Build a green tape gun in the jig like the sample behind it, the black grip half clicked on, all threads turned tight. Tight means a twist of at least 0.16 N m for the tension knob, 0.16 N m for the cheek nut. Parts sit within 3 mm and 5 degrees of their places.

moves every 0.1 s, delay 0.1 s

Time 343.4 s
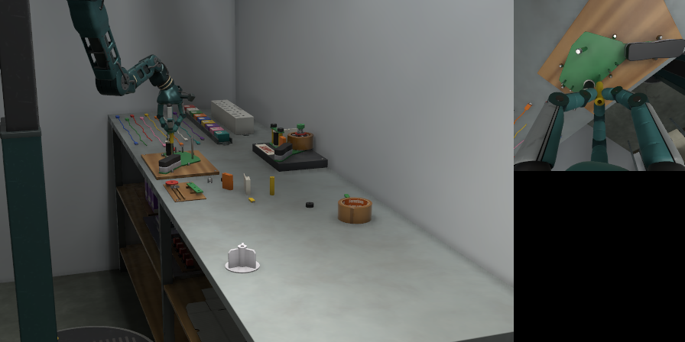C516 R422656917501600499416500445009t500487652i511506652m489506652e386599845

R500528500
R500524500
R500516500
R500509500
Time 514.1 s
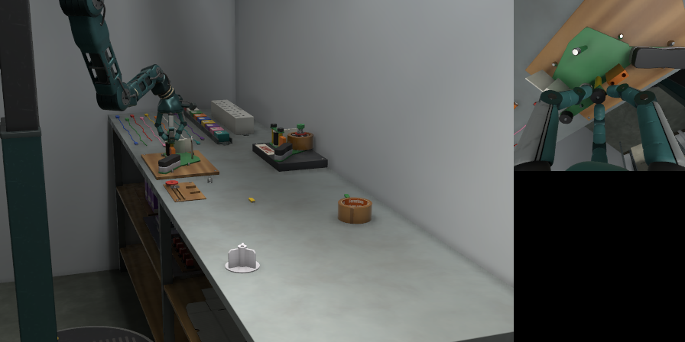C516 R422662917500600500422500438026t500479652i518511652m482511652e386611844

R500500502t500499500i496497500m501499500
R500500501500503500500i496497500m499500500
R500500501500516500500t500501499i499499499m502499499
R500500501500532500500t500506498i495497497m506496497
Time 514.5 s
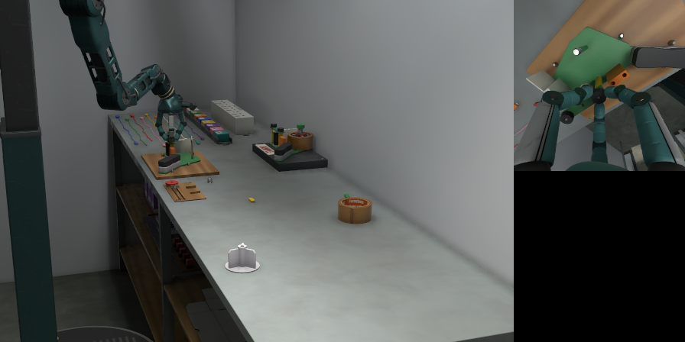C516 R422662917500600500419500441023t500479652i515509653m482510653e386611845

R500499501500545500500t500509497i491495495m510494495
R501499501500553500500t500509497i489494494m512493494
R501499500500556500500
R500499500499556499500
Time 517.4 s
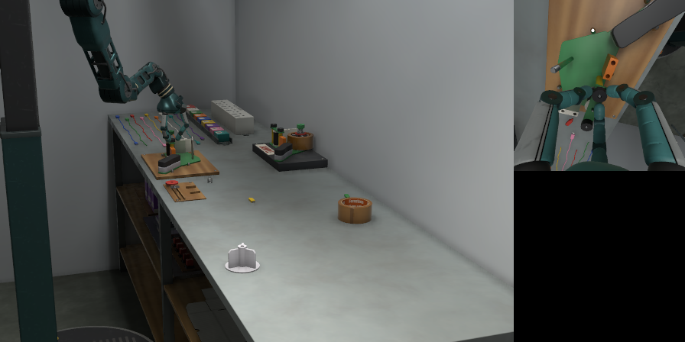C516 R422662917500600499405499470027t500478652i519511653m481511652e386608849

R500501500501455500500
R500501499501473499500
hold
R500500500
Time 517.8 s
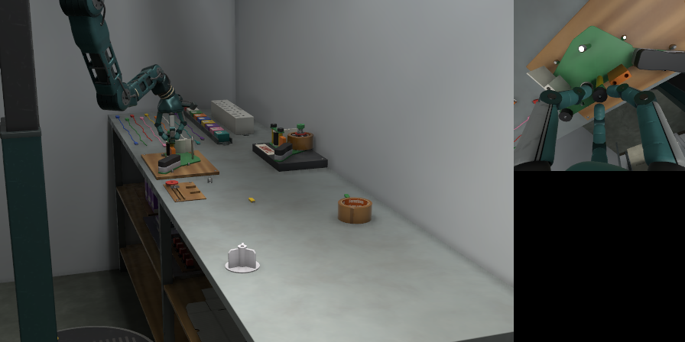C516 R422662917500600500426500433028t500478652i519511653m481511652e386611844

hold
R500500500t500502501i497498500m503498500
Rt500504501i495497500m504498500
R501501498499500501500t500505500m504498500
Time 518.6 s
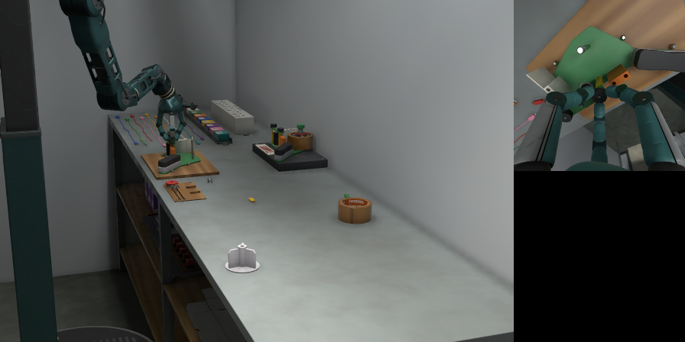C516 R422662917499600500419499442021t500482653i516509653m484509653e387611845

R501500500499546500500i491495496
R501499500500552500500
R501499499500555499500t500507497i491495496m510495495
R501499499499556499500t500508497i490494495m511494495
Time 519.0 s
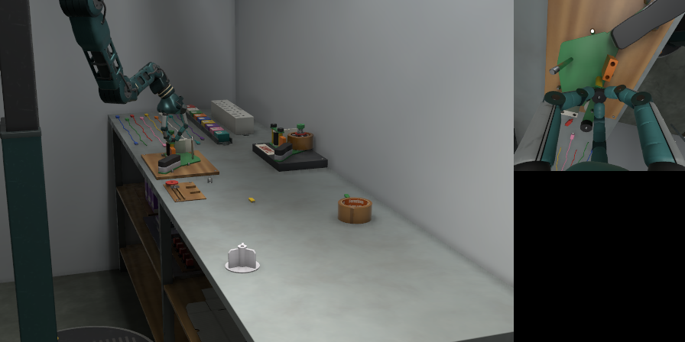C516 R422662917499600500400499509020t500482652i516509652m484509652e387605855

R501499499499556500500t500509497i489494495m512493494
R501499499500556500500
R500499499500556500500i489494495
R500500499499554500500t500508496i488494494
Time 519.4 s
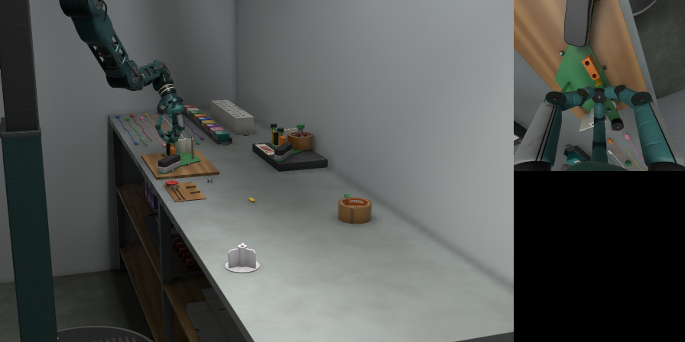C516 R422662917500600501438500578019t500483653i516509652m484509652e392594868

R500500499499548501500
R500500501500541501500
R500500500500529501500
hold
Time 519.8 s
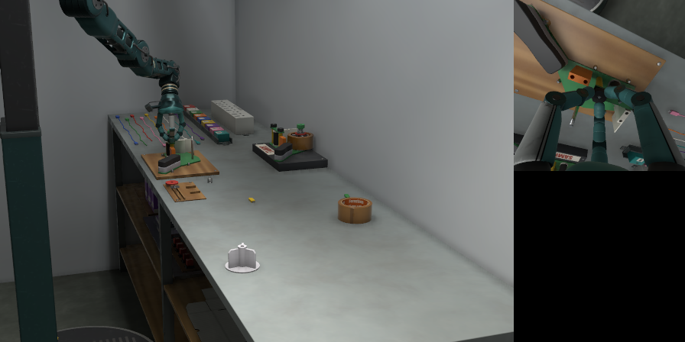C516 R422662917500600499491501600019t500482652i516509652m485509652e400578878

R500500500
Re500504498
R499501500501500500500
Rt500507497i490495496m510495495
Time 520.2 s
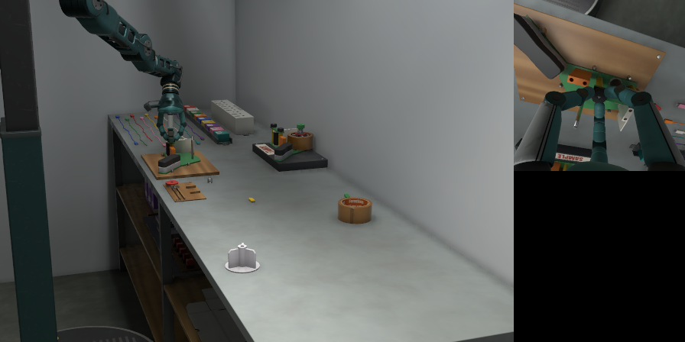C516 R422662917500600499494501600019t500482652i516509652m485509652e400579878

R500500500t500506497i491496496m508495496
Rt500507497i490495496m510495495
Rt500506498i492496497m508496497
Rt500503499i496498499m504498499
R500499499t500500499i500500499m499500500
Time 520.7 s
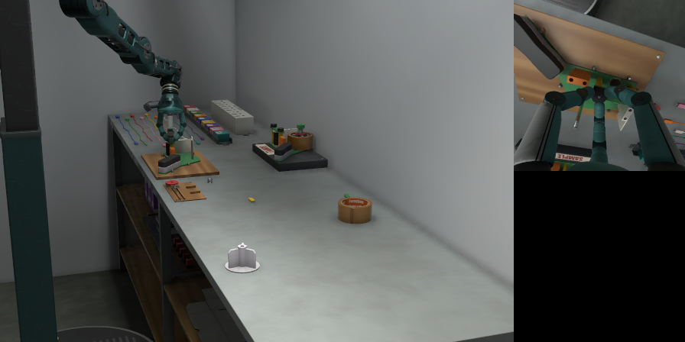C516 R422662917500600500494500600020t500482653i516509653m485509652e400579878

R500499499500490500500t500499500i501500500
R500500499500474500500t500499500i501501500m499501500
R500500499501459500500t500498500i501501500m498501500
R500499499501450500500t500498500i502501500m498501500
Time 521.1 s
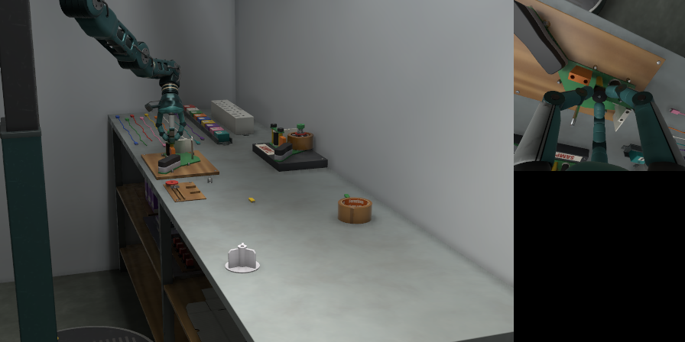C516 R422662917500600500470500595023t500480653i518510653m483510653e395589872

R500499499500445500500t500498500
R500500500500443500500
R501500500500444500500
R501500501500444499500i500500499m499500500
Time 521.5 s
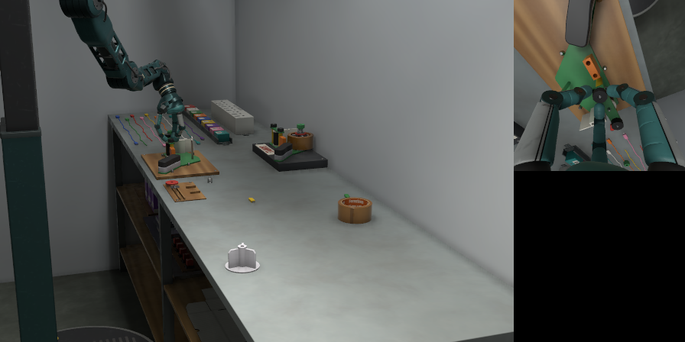C516 R422662917499600500411499546027t500478653i519511653m482511653e389602860

R500500501501444499500
R499500500501444500500
R500500499500446500500
R500501499500450500500
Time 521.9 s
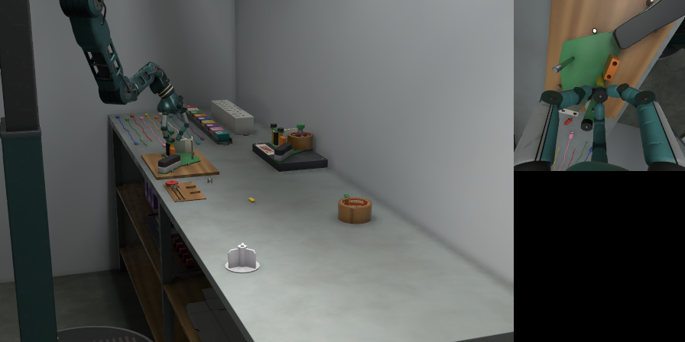C516 R422662917499600500405499467028t500478653i519511652m481511653e386610848

R500501500501465499500
R500500500501484499500
R500500500500496500500
hold
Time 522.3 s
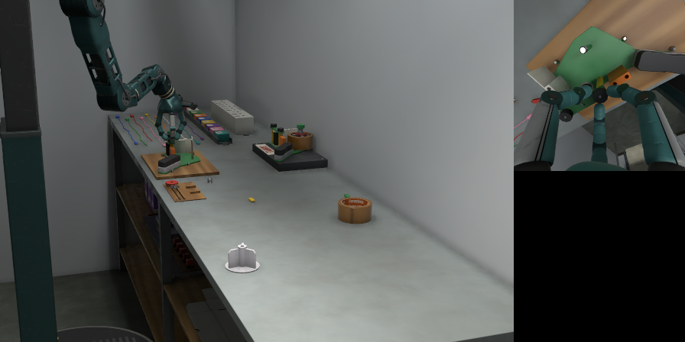C516 R422662917500600500427500432028t500478653i519511652m481511653e387612844

Rt500501500m501500500
R500500499t500506500i496498500m505497500
R499501498
Rt500506500i496498500m502499500
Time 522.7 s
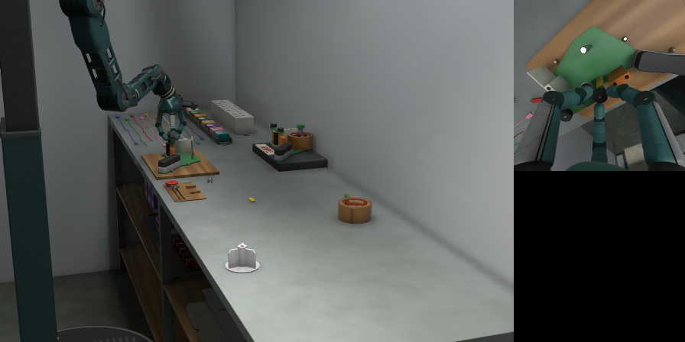C516 R422662917500600500427500432022t500482653i517510652m483510653e387612843

Rt500502499i499499499m503498498
R501501500500510500500t500505497i495497497m507496496
R501500500500527501500t500508495i491495495m511493494
R501499500499542500500t500508496
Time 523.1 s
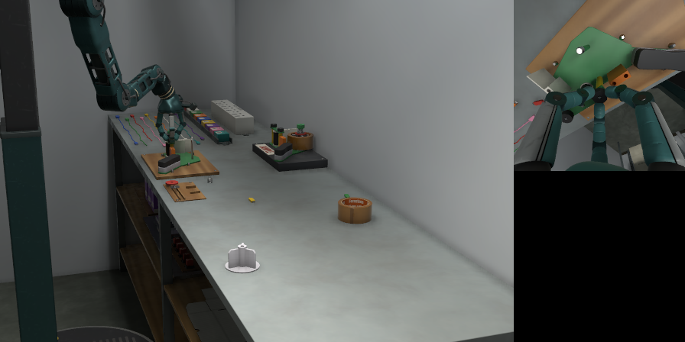C516 R422662917499600500416500446020t500483652i516509652m484509652e386611845

R501499500499551500500
R500499499500555500500i491495496m511493495
R501499499500557500500t500508496i490494495m512493494
R501499499499557500500
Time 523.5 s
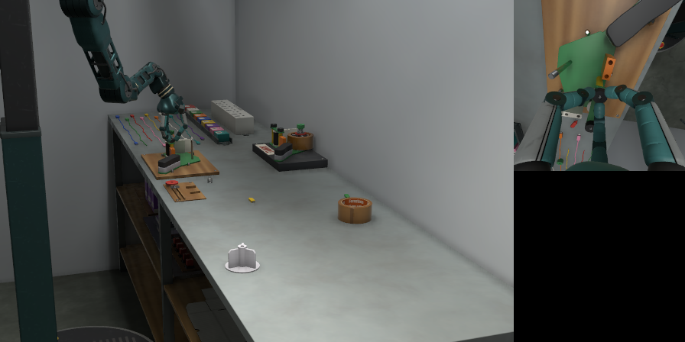C516 R422662917499600501402499519019t500483652i516509652m484509652e387605856

R500499499499557500500
R500499499499557500500t500508497
R500499499499557500500
R499499500500553500500
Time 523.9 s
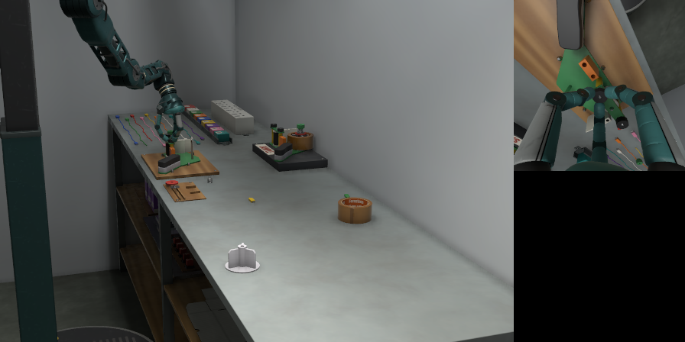C516 R422662917499600500447500585019t500483652i516509652m484509652e393592870

R500500501500546500500
R500500501500536500500
R500500501500520500500t500506497i494497497m508495496
hold
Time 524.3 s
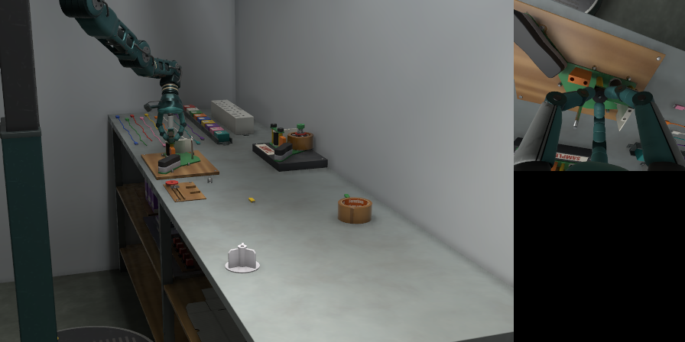C516 R422662917500600500496500600019t500483652i516509652m484509652e400580877

hold
Ri493496497
Rt500504499i496498499m505497498
R500500499t500501500i499500500m501499500
R500500499499494500500t500499500i501500500m499500500
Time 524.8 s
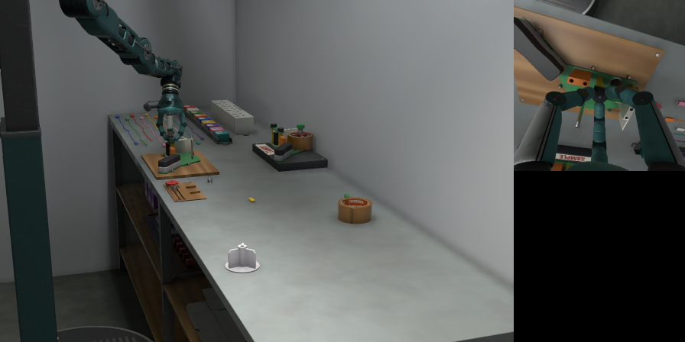C516 R422662917500600501496499600021t500483653i517510652m484509653e400580877

R500500499499479500500t500498500i501501500m499501500
R500499499500463500500i502501499m498501499
R500500498501452500500t500498500
R500499498501447500500
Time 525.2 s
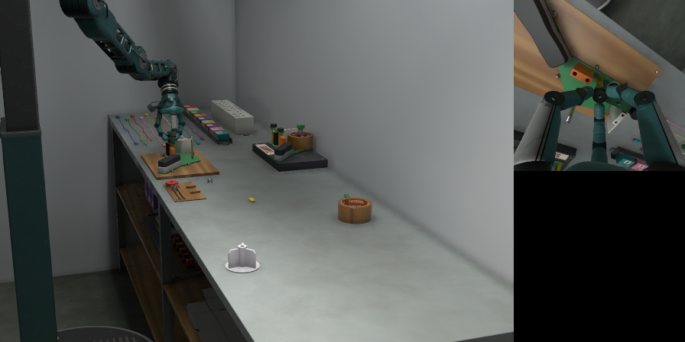C516 R422662917499600500452499588025t500480653i519511651m482511652e394591871

R500499499500445500500t500498499
R501500500500445499500t500498500i500500501
R500500500500444499500t500499500
R500500500500445500500
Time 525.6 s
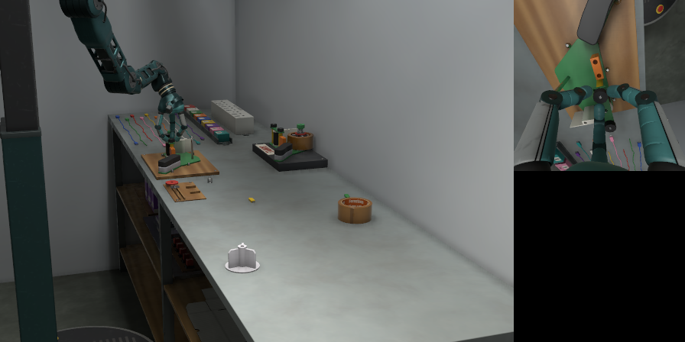C516 R422662917499600500404499527028t500478652i519511652m481511652e388603858

R500500500500445500500
R500500500501446500500
R499501500501449500500
R499501499501460499500
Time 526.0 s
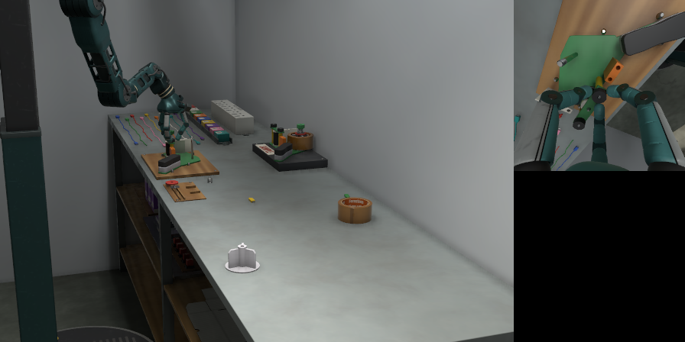C516 R422662917499600500412499452027t500478652i519511652m481511652e386610846

R500500499500478499500
R500500500500493500500
hold
hold
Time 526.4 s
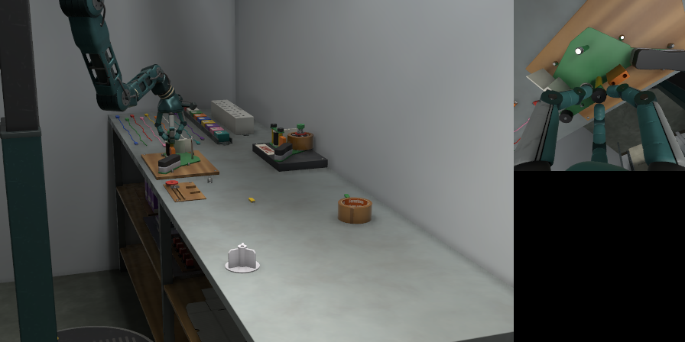C516 R422662917500600500423500436027t500478652i519511652m481511652e386612844

Rt500504500i496498500m503498500
R500501500t500505500
Rt500505500i496498500m503498500
R500500500500503500500t500499500i496498500m499500500
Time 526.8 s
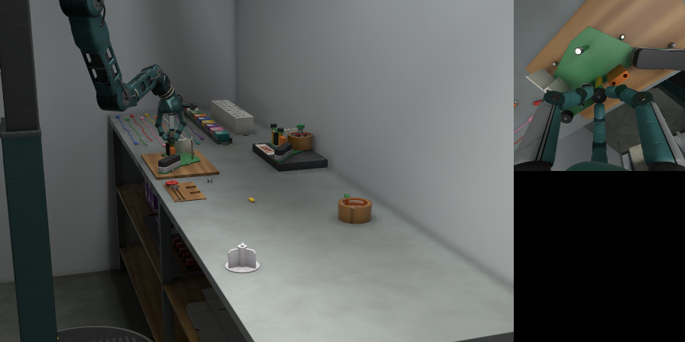C516 R422662917500600500423500436022t500481653i516509653m483510652e387612844

R500500500500516500500t500502499i497499499m502499499
R500500500500532500500t500506497i494496497m507496497
R500500501500545500500t500508497i493496496m509495496
R500499501499552500500t500508497i493496496m509495496
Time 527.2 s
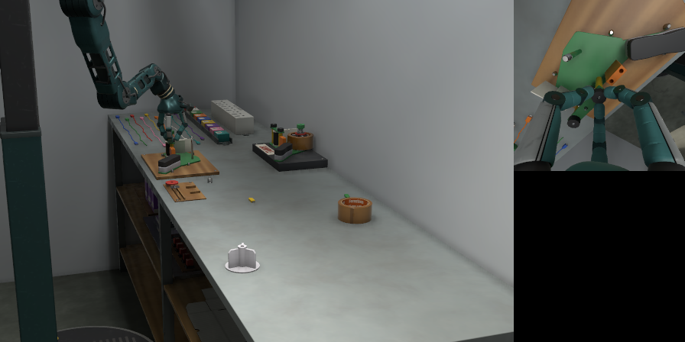C516 R422662917499600500404500471020t500482652i515508652m483510652e386609849

R500499500499556500500i492495495m509494495
R500499500500556500500t500509496i491495495m511493495
R500499500500556500500
R501499500500556500500m510493495
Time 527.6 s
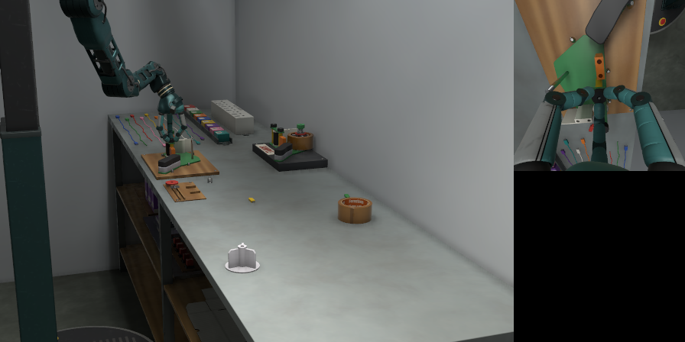C516 R422662917499600500413499549019t500482652i514508652m484510652e389600862

R500499500499556500500
R500499500499554500500
R500499500500547500500
R501500501500539500500
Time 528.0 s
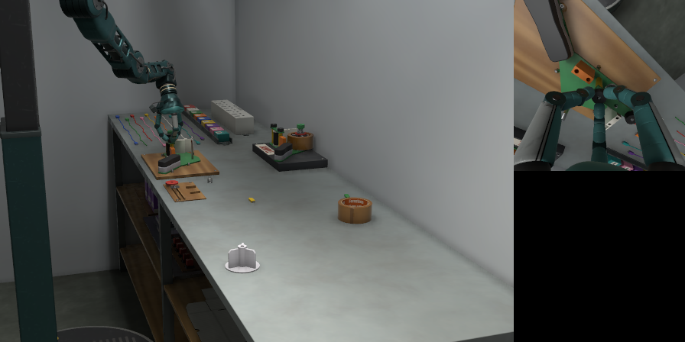C516 R422662917500600500470500596019t500483652i514508652m484510652e396587873

R500500501500530500500t500505497i494497497m507495496
R500500500500517500500t500506497m508495496e511474513
R500500500t500506498m507495497
Rt500506498i493496497m509494496e502496502
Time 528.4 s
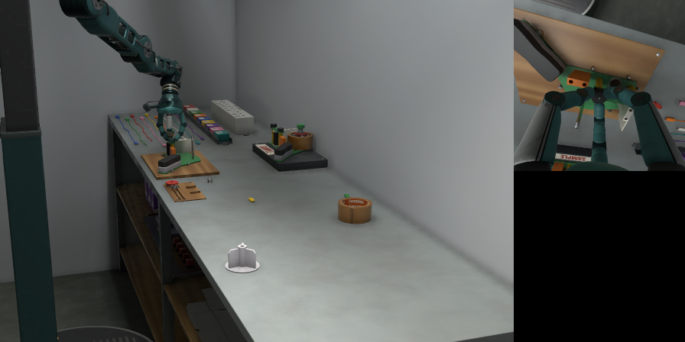C516 R422662917500600500498500600019t500482652i514508652m483510652e400576879

Rt500507497i492496496m510493495
Rt500508496i491495495m511493494
Rt500505498i495497497m506496497
R500500499t500501500i499500500m501499500
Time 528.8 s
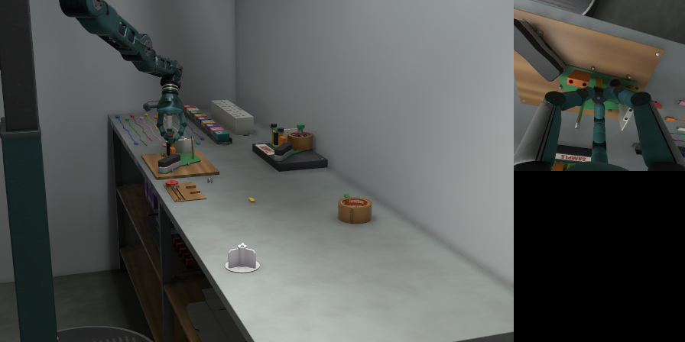C516 R422662917500600500498500600019t500482652i514508652m483510652e400577879

R499499498500495500500t500499500i501500500m499500500
R500499498500482500500t500498500i501501500m499501500
R500500499500469500500t500498500i502501500m499501500
R500500500500459500500t500498500m499501500
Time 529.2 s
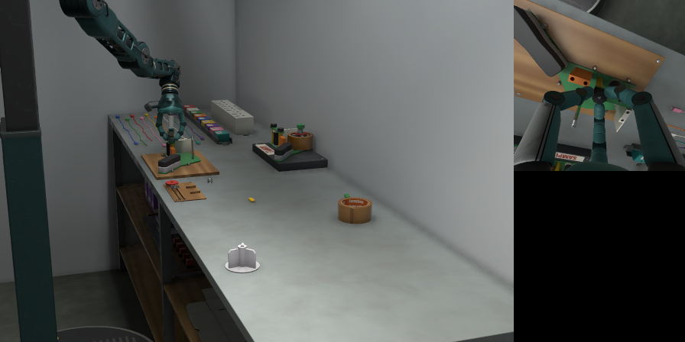C516 R422662917500600500474500597023t500480652i516509652m481511653e397585874

R500500500500455500500
R500500500500453500500t500499500i501501500
R500500500500453500500t500499500
R500500499500453500500t500499500i502501500
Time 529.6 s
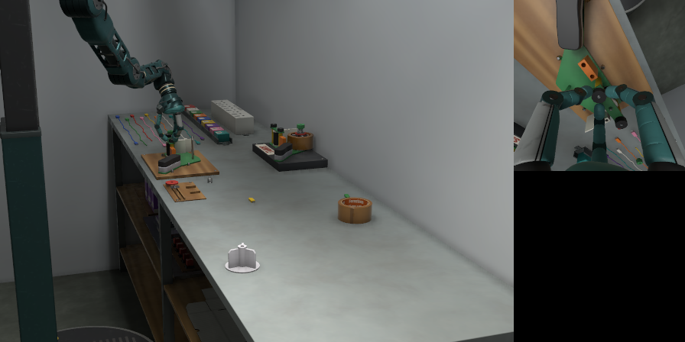C516 R422662917499600500420499560026t500479652i518510652m481511653e390597865

R500500500500454499500
R499500500500457499500
R499501500500466500500
R499503500501481500500
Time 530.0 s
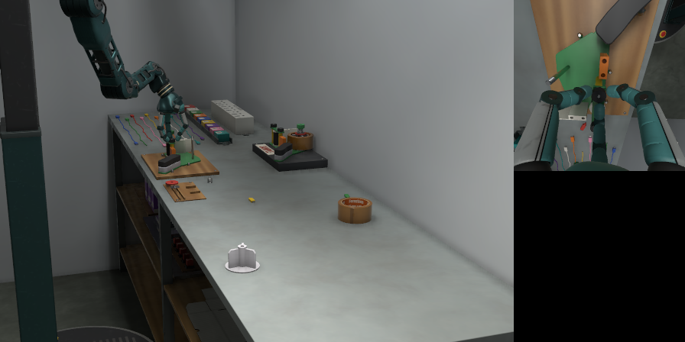C516 R422662917500600499400500504028t500478652i519511652m481511653e387606855

R500503500
hold
hold
R501501500t500502500i499499500m501499500
Rt500505500i496498500m504498500
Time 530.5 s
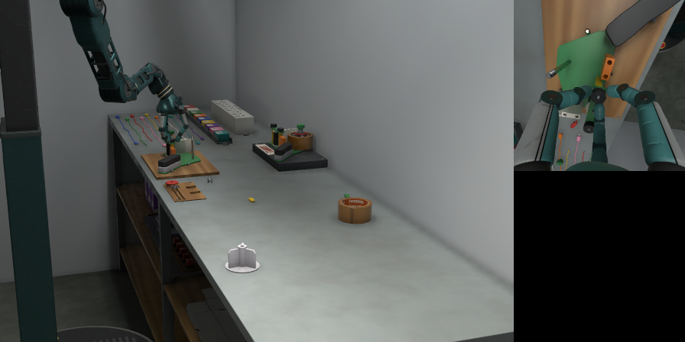C516 R422663917500600500400500499027t500478652i519511652m481511652e386606853

R502500499
R501500499499502500500t500499500i496498500m504498500
R500500500499510500500t500501499i499499499m501499499
R500501500499520500500t500509496i490494495m511494495
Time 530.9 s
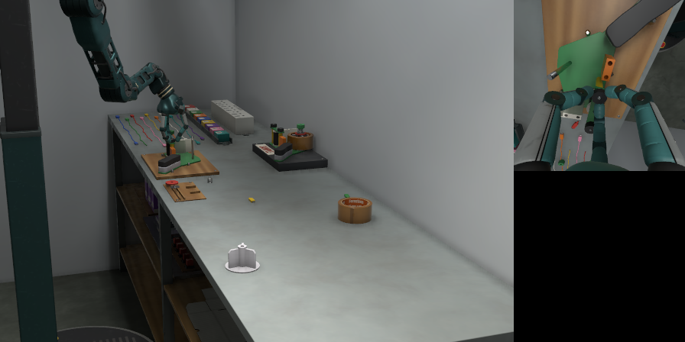C516 R422662917500600500400500505022t500480653i516509653m483510653e387606854

R500501500500528500500t500517492i481489488m519489488
R501500500500533500500t500521490i476486484m525485484
R501500500500535500500t500520490
R501499500500535500500
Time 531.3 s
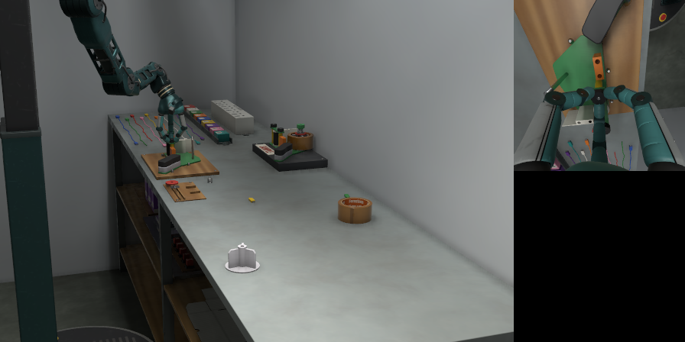C516 R422663917500600500412500547018t500483652i514508651m485509652e389600862

R501499499500535500500
R501499499499535500500
R501499499499536500500
R501500499500535501500
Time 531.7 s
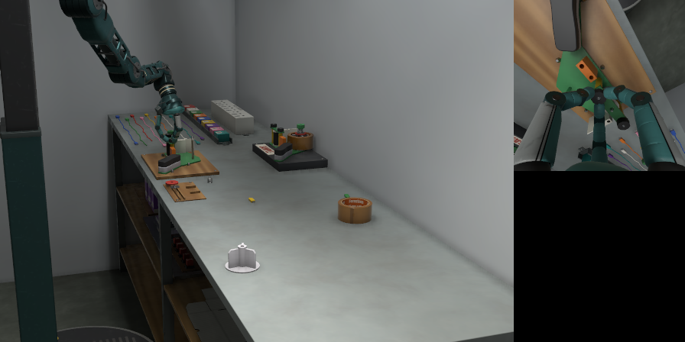C516 R422663917500600500445500584018t500483652i514508651m485509652e393591870

R501500499500533501500
R501500499500529500500
R500500499500518500500
hold
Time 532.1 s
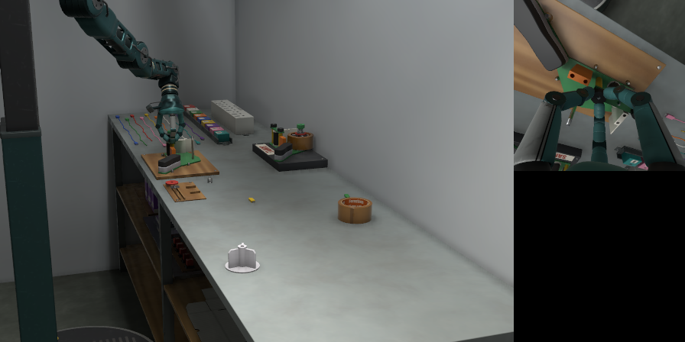C516 R422663918500600500480500598017t500482652i514508651m485508651e398581877

R500500498500502501500
hold
hold
R500499499500500500500
hold
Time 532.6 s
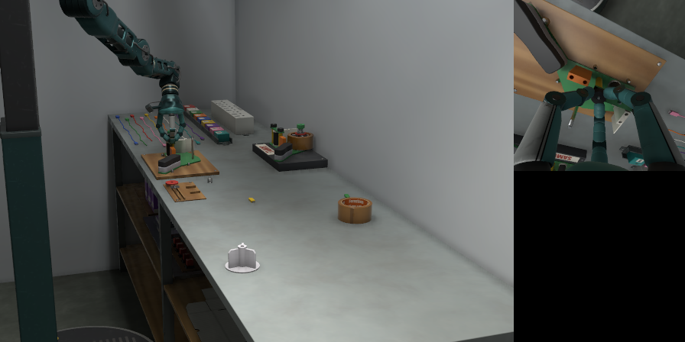C516 R422663917500600500481500598017t500482652i514508651m485508651e398581877

R500500499
Rt500521489i478488486m523487485
Rt500518491i481489489m520489488
Rt500508497i492495496m509495496
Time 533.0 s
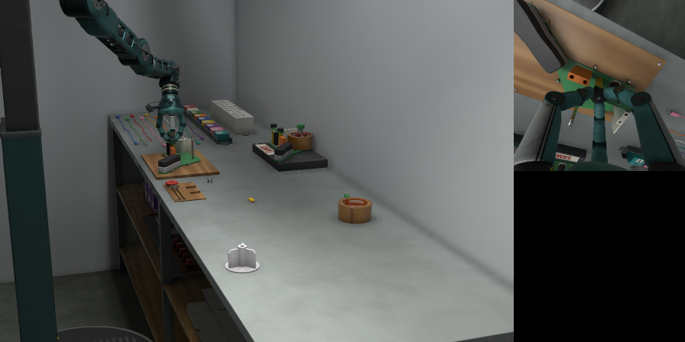C516 R422663917500600499481501598018t500482652i514508651m485508652e398580877

Rt500499500i501500500m499500500
Rt500499500
Rt500498499i501500499m499501499
Rt500498499i501500499m499501499
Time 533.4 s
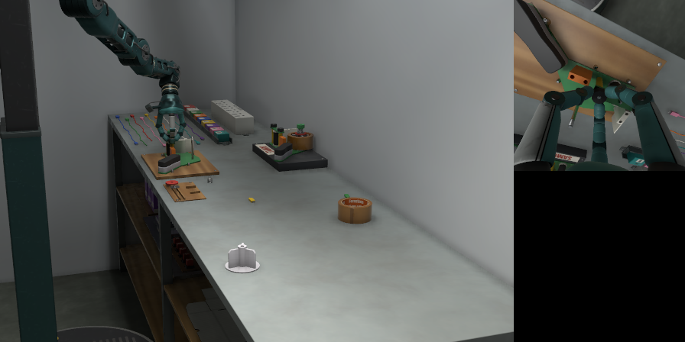C516 R422663917500600499482501598023t500480652i517510652m483510652e398581877

Rt500498500
hold
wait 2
R500499500500495500500
R501498499500489500500
